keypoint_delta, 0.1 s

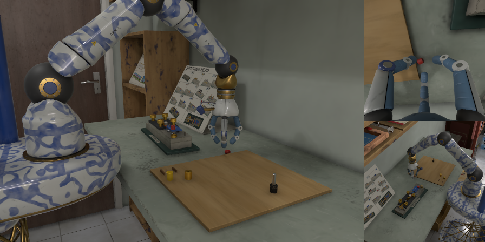R 142 306 946, 0 100 0, 18 1 98, 39, tips 0 -28 147, 24 14 147, -24 14 146. Base. Camera 351, 0 24 97, 100 1 0

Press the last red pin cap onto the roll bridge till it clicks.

R500501500499501495501501504t500500500i500500499m500500500
